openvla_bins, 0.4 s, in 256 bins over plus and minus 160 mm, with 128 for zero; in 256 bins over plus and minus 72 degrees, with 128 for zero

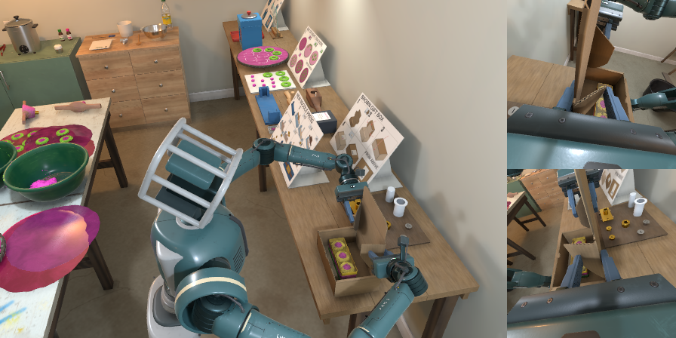R 390 265 1246, -12 -14 98, 99 -13 10, 34. L 364 167 1372, 16 89 -42, -99 14 -8, 46. Base. Camera 1156, -6 -80 -60

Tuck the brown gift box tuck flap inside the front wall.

132 121 140 128 128 128 37 132 136 119 128 127 128 70 128 128 128
